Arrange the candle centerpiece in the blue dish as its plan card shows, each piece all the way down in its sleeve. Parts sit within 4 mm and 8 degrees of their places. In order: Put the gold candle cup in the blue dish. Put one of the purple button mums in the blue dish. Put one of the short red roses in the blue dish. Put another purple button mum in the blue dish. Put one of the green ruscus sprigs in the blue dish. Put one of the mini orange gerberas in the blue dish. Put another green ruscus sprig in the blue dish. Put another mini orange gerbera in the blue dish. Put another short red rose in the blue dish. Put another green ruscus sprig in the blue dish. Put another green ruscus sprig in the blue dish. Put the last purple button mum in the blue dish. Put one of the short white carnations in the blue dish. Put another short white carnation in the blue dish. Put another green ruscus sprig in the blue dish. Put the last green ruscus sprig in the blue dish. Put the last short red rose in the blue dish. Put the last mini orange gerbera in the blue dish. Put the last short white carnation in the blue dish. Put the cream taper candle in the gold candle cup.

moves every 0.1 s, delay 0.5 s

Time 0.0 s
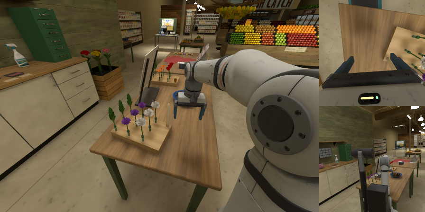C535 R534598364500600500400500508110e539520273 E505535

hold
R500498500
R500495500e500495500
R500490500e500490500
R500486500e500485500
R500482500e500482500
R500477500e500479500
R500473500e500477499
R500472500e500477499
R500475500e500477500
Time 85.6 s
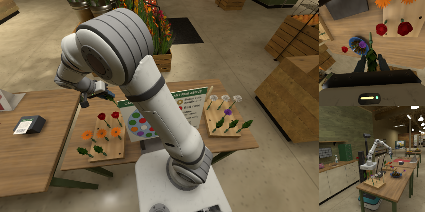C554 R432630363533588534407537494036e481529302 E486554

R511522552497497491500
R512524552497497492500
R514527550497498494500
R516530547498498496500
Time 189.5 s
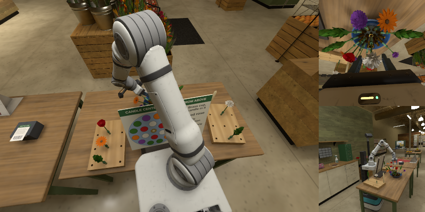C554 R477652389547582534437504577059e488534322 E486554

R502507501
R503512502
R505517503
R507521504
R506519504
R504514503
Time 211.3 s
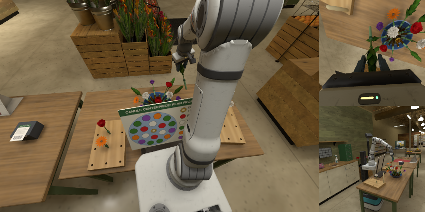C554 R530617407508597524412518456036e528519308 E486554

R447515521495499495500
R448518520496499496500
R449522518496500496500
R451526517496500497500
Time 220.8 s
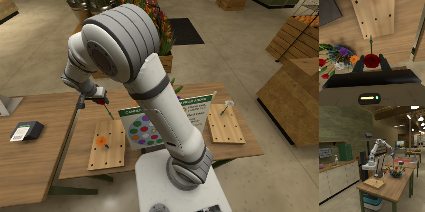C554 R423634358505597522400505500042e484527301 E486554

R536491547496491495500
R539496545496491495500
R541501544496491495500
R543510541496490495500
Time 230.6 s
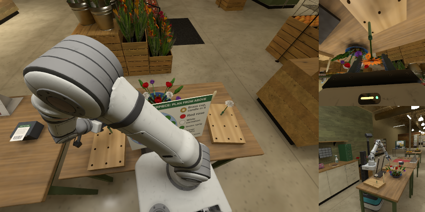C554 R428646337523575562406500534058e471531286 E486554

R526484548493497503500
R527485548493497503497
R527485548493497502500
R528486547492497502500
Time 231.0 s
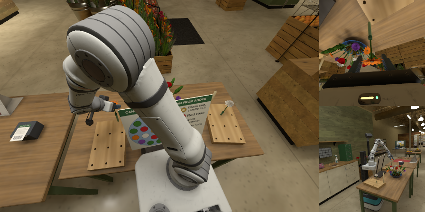C554 R437639357519581555405501531058e483526294 E486554

R529486546492497503500
R531486545493498503500
R532486545493497502500
R532487545493497502500
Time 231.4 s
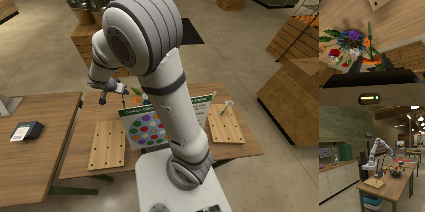C554 R447633376514587547404500528058e493523301 E486554

R533489545493497503500
R535491544493497503500
R535493544493497503500
R536497544493497503500
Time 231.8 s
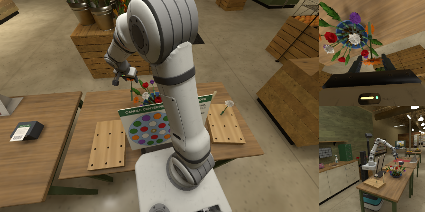C554 R459628395509592538403499524058e500523309 E486554

R536501543493497503500
R537508542493497503500
R536514540493497503500
R535523537494497503500
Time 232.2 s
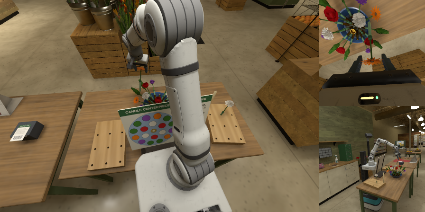C554 R471624410504596529402498521058e506526319 E486554

R533531534495498503500
R529539529495498502500
R524546524496498502500
R519551519497499502500
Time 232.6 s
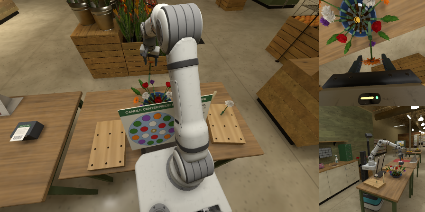C554 R488625430498598518402495517058e511533333 E486554

R516553514
R512552510
R508549506500499500500
R503536500
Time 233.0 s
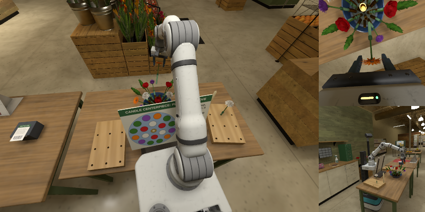C554 R500638443494599509401493514058e516546348 E486554

R500522495
R499509493
R499504495
hold
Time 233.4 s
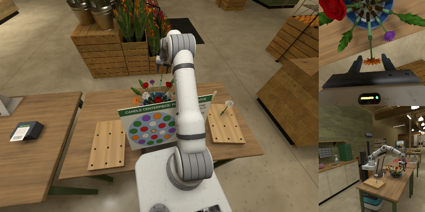C554 R506657448492599507401491514058e519560359 E486554

hold
hold
R499502498
R497506498
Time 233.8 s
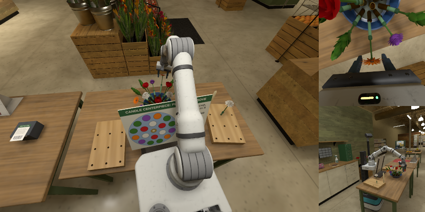C554 R506668447492599507401491513058e519564362 E486554

R497509495
R497510492
R498512488
R497515485
R497515486
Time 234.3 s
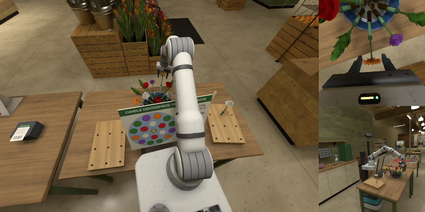C554 R506668446492599507401491513058e518564361 E486554

R498511490
R499505495500500500497
hold
hold
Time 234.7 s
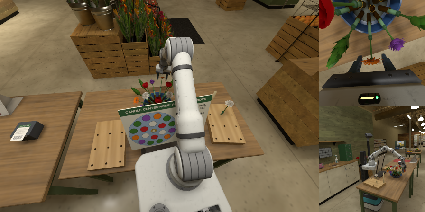C554 R505673443492599507401491513058e518564361 E486554

hold
hold
hold
R500502498500501500511
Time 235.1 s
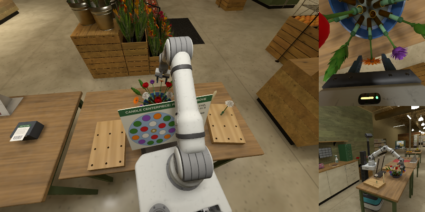C554 R504677440492599508401491513058e517563361 E486554

hold
R500501498499500500500
hold
R501494500
R501486499
R502474498
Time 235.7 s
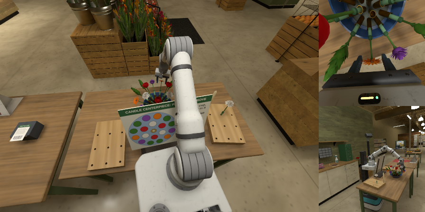C554 R504677439493599508401492513063e517563361 E486554

R504464497
R511460492501500500505
R521462486501499500500
R533468479501498500500
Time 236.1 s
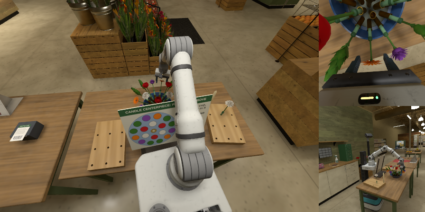C554 R504676439492599507401492513069e517563361 E486554

R541474475502496501500
R546479472504494501500
R548483470505493500500
R548487470505492500500
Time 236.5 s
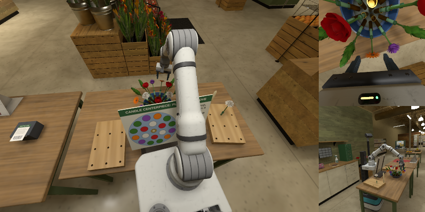C554 R506664438493599508401492513069e519555356 E486554

R549489471505492500500
R549491471506492500500
R549492470506492500500
R549494469506491500500
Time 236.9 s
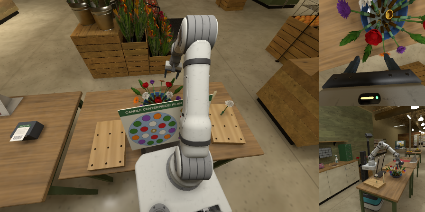C554 R521653428491599511401490507074e527542345 E486554

R550495470506491499500
R550497471506492499500
R549498470506492499500
R550500470506492499500
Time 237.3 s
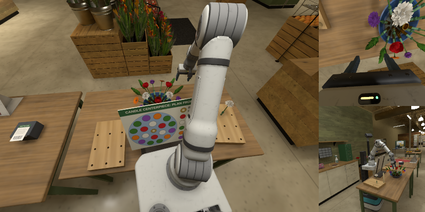C554 R543648415489598519401490494074e536533334 E486554

R550501470506492499500
R550502470506492498500
R549502470506492498500
R549504470506492498500
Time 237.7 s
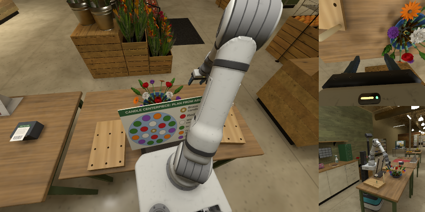C554 R563646403486596526402491482074e545528325 E486554

R550506470505493498500
R550508471504494499500
R550509471504495499500
R547512472
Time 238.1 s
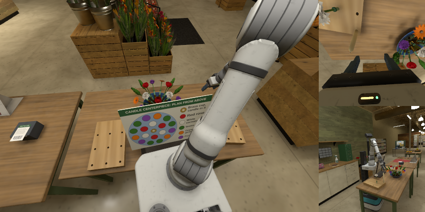C554 R583647391485593532405495470074e554526318 E486554

R543515475501499499500
R531516483500499499500
R516516493
R504512500
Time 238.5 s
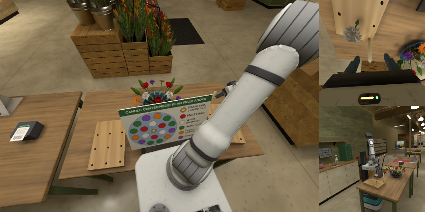C554 R603649379482591537408498461074e565528313 E486554

R500507502
R500503502
hold
hold
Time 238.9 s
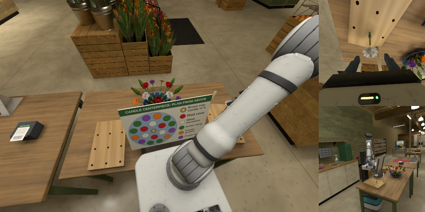C554 R618655370482590539409500459074e576533311 E486554

hold
R499505503
R498511506500500500497
R497517509
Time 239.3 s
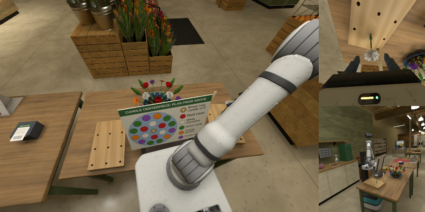C554 R618658371482591538409500459074e578535312 E486554

R497519510
R497517507500500500497
R498512505
R498505502500501500497
hold
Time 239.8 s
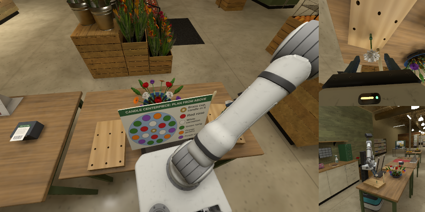C554 R618659372483591538409500459074e579536314 E486554

R500500500500500500497
hold
R500500500500500500497
R500495500
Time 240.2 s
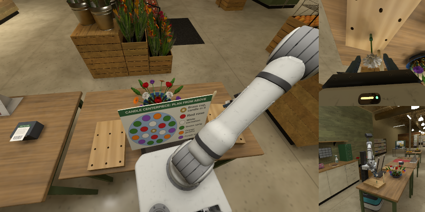C554 R617666375482591538409500459068e582540317 E486554

R500486500500500500497
R500475500500500500497
R499467500500500500497
R491464504500500500497
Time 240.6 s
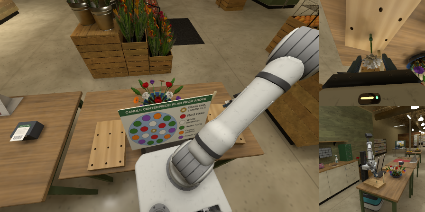C554 R617667375482591538409500459062e582540318 E486554

R477467511500500500497
R464470518499500500497
R457473522499500500497
R454474523498500500497
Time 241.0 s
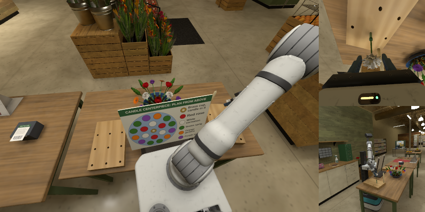C554 R617662375483591538409500459060e579538316 E486554

R453475523497499500497
R453476523496499500497
R453477523496500501497
R452477523496500501497
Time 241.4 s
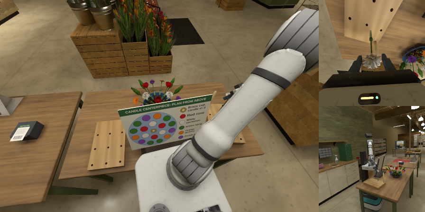C554 R609649379483591538409500459058e569530313 E486554

R452477524496500500500
R452477524496500500497
R452478524496500500500
R453478523496500501500
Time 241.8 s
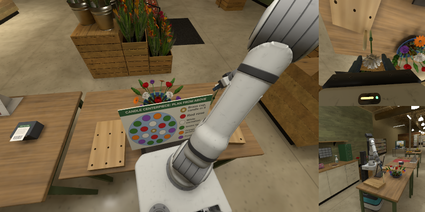C554 R590639388483592534409499459058e556524312 E486554

R452478523496500501497
R452478523496500501500
R452478524496499500500
R452479524495499500500
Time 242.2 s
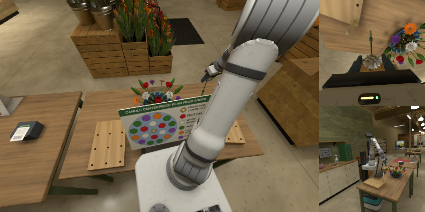C554 R571630398484594529409497459058e546522312 E486554

R452480524495500500500
R451483523496500500500
R450485523496500500500
R448489523496500501500
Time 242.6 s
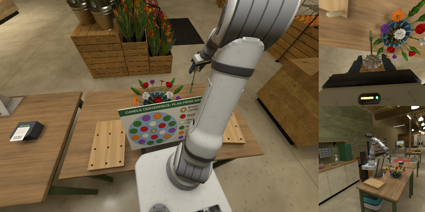C554 R552621407483596523409494460058e539522314 E486554

R448495523496500501500
R449505521496500501500
R452516518496500500500
R458529514496500500500
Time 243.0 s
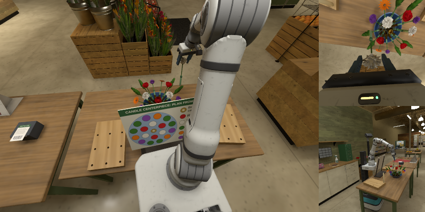C554 R535614416484597517409492460058e532524320 E486554

R467541509497500500500
R476549504
R484554499499500500500
R490554497499500500500
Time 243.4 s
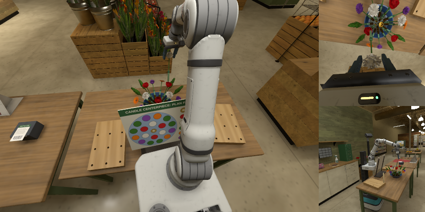C554 R512611426484598511409489461058e525529329 E486554

R494553495
R498545494
R500533493
R500519495
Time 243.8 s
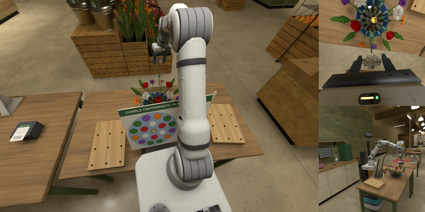C554 R498626430484599507409488461058e519537339 E486554

R500509497
R500504498
hold
hold
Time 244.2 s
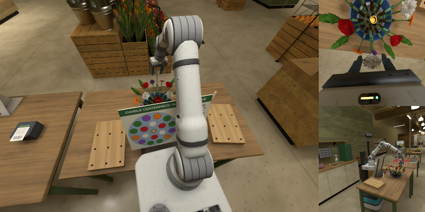C554 R495647428484599505409488461058e516543345 E486554

hold
hold
R500501499
R500503499
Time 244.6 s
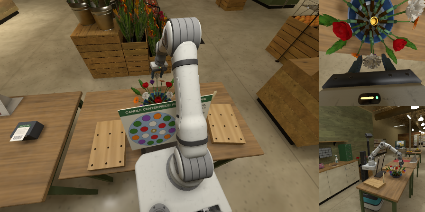C554 R495652427484599506409488461058e516544346 E486554

R500507497
R500511496
R501517493
R501521492
R501519492
R500514494
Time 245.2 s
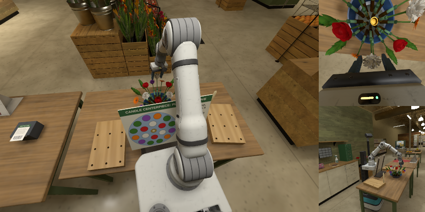C554 R495653427484599506409488461058e516544346 E486554

hold
R500502499
hold
hold
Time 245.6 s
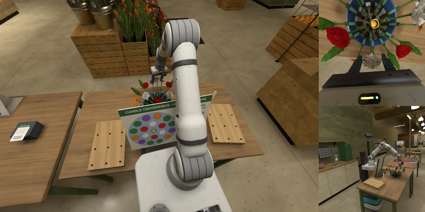C554 R495660424484599506409488461058e516545347 E486554

R500500500500500500512
hold
hold
hold
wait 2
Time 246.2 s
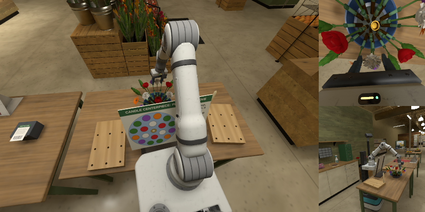C554 R495663423484599506409488461058e515546348 E486554

R501495499
R502486499
R505475498
R507467497
R516468495500500500497
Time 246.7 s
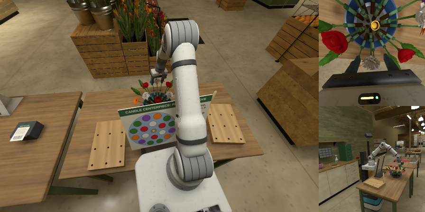C554 R495663423484599506409488461070e515546348 E486554

R531476491
R545486487
R554491485500500499497
R557495484501499498497
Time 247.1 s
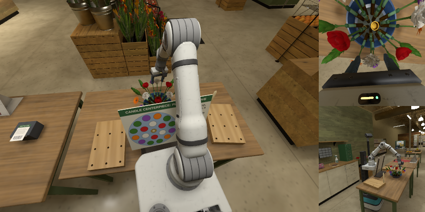C554 R496658423484599506409488461070e516544346 E486554

R558497483502499497497
R558499483502499497497
R558498483501500497497
R558499484501500498497
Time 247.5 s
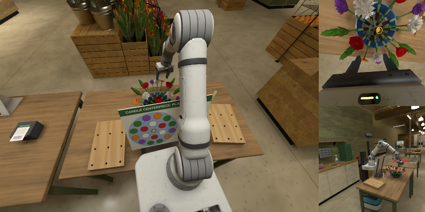C554 R507648419484599506409488461067e522537340 E486554

R558499484501500498497
R558500483501500497497
R558500483501499497497
R557500484502499497497
